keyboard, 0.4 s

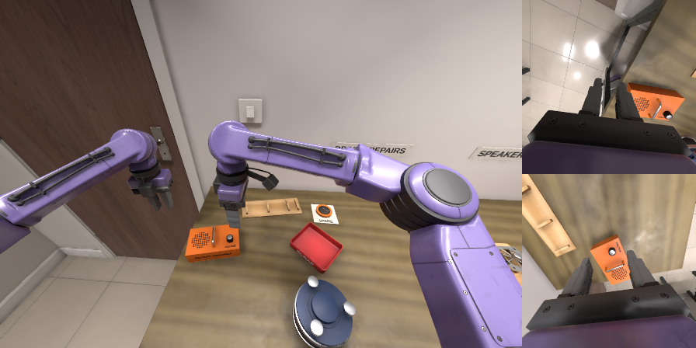R -62 369 311, -1 100 1, -12 1 -99, 59. L -308 416 383, 0 100 0, 99 0 14, 26. Base. Camera 1347, 0 61 79, 100 0 0

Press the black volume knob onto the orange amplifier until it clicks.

R> d23 r1 s1
